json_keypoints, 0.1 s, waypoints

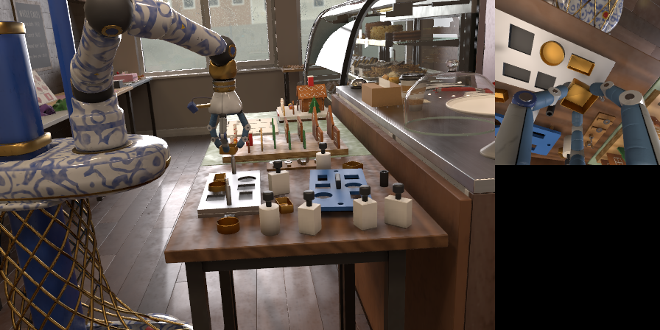R 406 3 124, -3 5 -100, 11 99 5, 42, tips 0 -25 146, 26 14 146, -29 16 146. Base. Camera 535 -1208 411, -6 96 -27, 100 4 -7
{"arm": {"points": [409.6, -3.2, 243.8, 402.6, -27.5, 122.5, 409.3, 34.1, 125.7], "thumb": [0.0, -24.6, 145.5], "index": [26.1, 14.1, 146.2], "middle": [-28.6, 15.9, 146.3]}, "base": [0.0, 0.0, 0.000]}

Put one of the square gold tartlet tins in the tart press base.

{"arm": {"points": [399.6, -73.1, 226.2, 393.0, -89.0, 105.1, 394.7, -42.0, 108.1], "thumb": [0.0, -18.6, 143.0], "index": [11.3, 9.7, 141.2], "middle": [-13.7, 11.6, 141.3]}, "base": [0.5, -0.5, 0.000]}
